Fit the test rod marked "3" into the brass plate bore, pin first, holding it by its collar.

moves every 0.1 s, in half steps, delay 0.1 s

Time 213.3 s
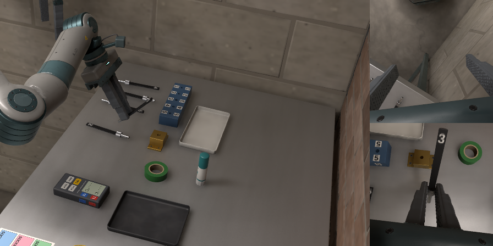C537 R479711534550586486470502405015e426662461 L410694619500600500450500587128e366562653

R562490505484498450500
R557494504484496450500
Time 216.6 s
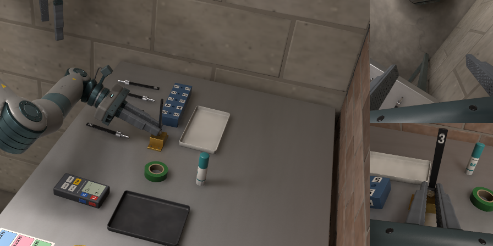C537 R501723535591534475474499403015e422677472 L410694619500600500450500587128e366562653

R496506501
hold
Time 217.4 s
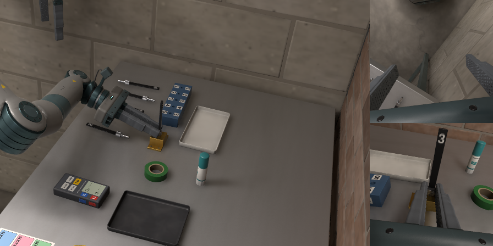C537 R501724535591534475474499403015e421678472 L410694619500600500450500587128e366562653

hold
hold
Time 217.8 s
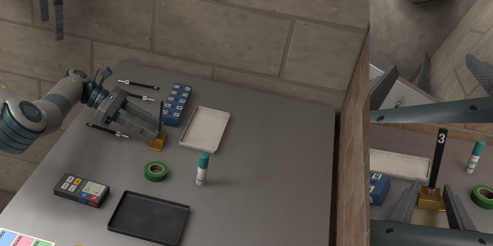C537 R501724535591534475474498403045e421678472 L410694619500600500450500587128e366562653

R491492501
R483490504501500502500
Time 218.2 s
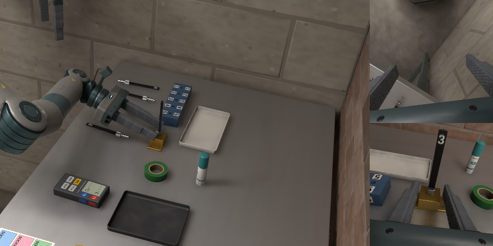C537 R500723535591534475474498403045e421678472 L410694619500600500450500587128e366562653

R459474512507500524500
R452466512508500531500
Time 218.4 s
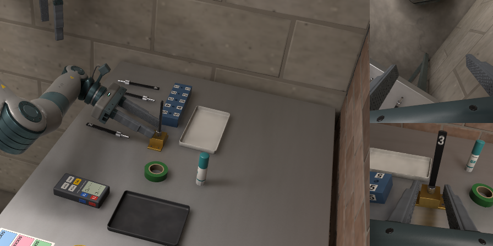C537 R498722536590537476474499403045e421677471 L410694619500600500450500587128e366562653

R446458514509500537500
R440452516511500539500
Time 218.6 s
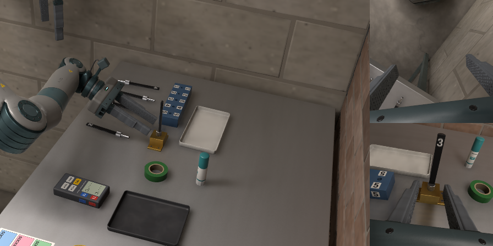C537 R494720537586545477474499403045e422675470 L410694619500600500450500587128e366562653

R437446518512500541500
R437440518510500542500
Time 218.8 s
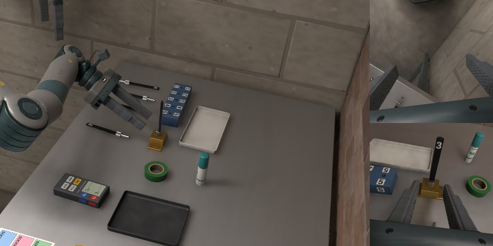C537 R489716538580557479475499403045e424672469 L410694619500600500450500587128e366562653

R438440517509500537500
R443444516508500531500
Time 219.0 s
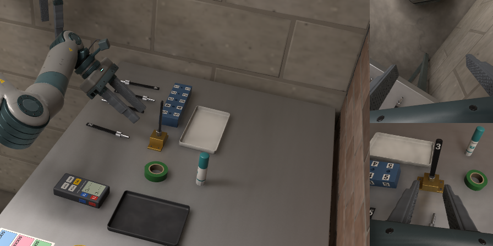C537 R484711540573566480475499403045e426669469 L410694619500600500450500587128e366562653

R455454512505500521500
R467466509
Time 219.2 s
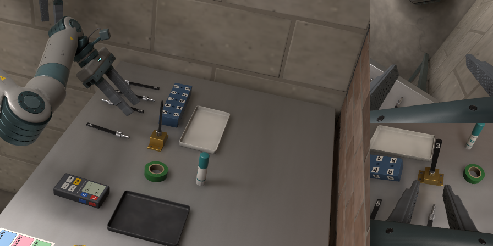C537 R480707541567572482475499403045e427668469 L410694619500600500450500587128e366562653

R480478507
R490488503500502503500
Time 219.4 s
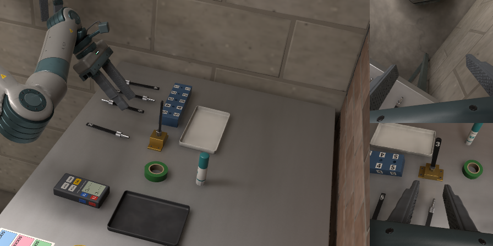C537 R478705541565574483475499403045e427667469 L410694619500600500450500587128e366562653

hold
hold
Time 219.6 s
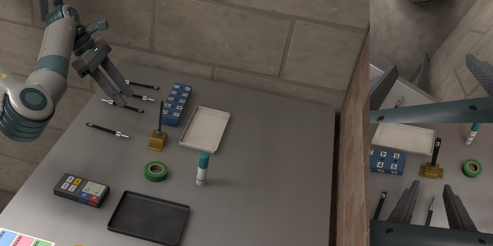C537 R477703542564575482475499403045e428667470 L410694619500600500450500587128e366562653

hold
hold
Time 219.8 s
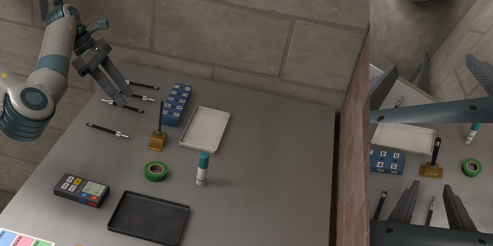C537 R477704542564575482474499403045e428667470 L410694619500600500450500587128e366562653

hold
hold
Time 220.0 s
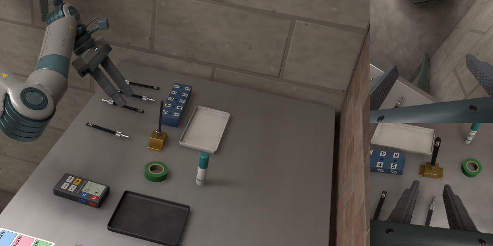C537 R477704542564575482474499403045e428667470 L410694619500600500450500587128e366562653

hold
hold
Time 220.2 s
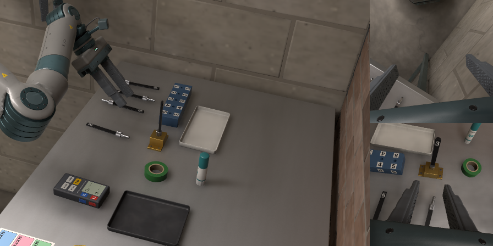C537 R477704541564575482474499403045e428667470 L410694619500600500450500587128e366562653

hold
hold
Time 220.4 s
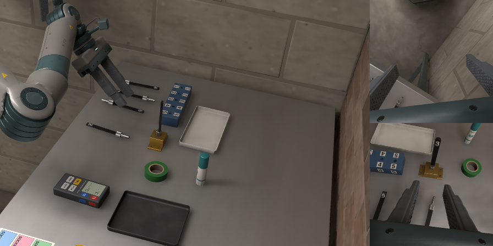C537 R477704542564575482474499403045e428667470 L410694619500600500450500587128e366562653

done
